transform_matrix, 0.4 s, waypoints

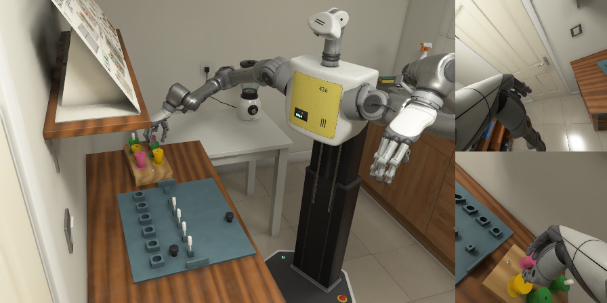R 460 -566 1051, 2 -2 -100, 96 -27 2, 30, tips 15 28 134, 25 74 136, 6 74 135, -11 44 71. L 509 483 1426, 0 0 -100, -100 0 0, 104, tips 9 10 133, 25 -112 135, 7 -113 135, -11 -113 131. Base. Camera 1328 794 1901, -60 -63 -49, -73 68 2
right matrix: 0.274 0.962 0.019 0.460 0.962 -0.273 -0.022 -0.566 -0.016 0.024 -1.000 1.051; gripper: 0.030; thumb: 0.015 0.028 0.134; index: 0.025 0.074 0.136; middle: 0.006 0.074 0.135; ring: -0.011 0.044 0.071
left matrix: 0.000 -1.000 -0.002 0.509 -1.000 0.000 0.000 0.483 0.000 0.002 -1.000 1.426; gripper: 0.104; thumb: 0.009 0.010 0.133; index: 0.025 -0.112 0.135; middle: 0.007 -0.113 0.135; ring: -0.011 -0.113 0.131
base: 0.000 0.000 0.000

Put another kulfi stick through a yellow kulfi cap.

right matrix: 0.084 0.996 0.008 0.521 0.996 -0.084 -0.009 -0.430 -0.008 0.009 -1.000 1.038; ring: -0.011 0.043 0.071
left matrix: 0.000 -1.000 -0.002 0.510 -1.000 0.000 -0.002 0.483 0.002 0.002 -1.000 1.426
